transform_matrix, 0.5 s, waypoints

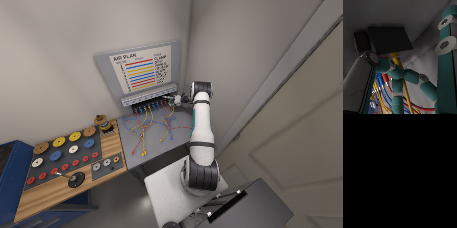R 755 -211 87, 71 49 -52, -71 41 -58, 4, tips 0 -6 129, 95 -31 143, 9 8 133, -10 7 133, -95 -30 143. Base. Camera 13 150 880, 57 -29 -77, -45 -89 0
matrix: 0.070 -0.706 0.705 0.755 -0.773 0.408 0.486 -0.211 -0.630 -0.579 -0.517 0.087; gripper: 0.004; thumb: 0.000 -0.006 0.129; index: 0.095 -0.031 0.143; middle: 0.009 0.008 0.133; ring: -0.010 0.007 0.133; little: -0.095 -0.030 0.143
base: 0.000 0.000 0.000

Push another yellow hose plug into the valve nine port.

matrix: 0.071 -0.705 0.705 0.745 -0.773 0.408 0.486 -0.211 -0.631 -0.580 -0.516 0.088; gripper: 0.000; thumb: 0.000 -0.007 0.130; index: 0.102 -0.033 0.138; middle: 0.004 0.005 0.131; ring: -0.004 0.005 0.130; little: -0.101 -0.033 0.139
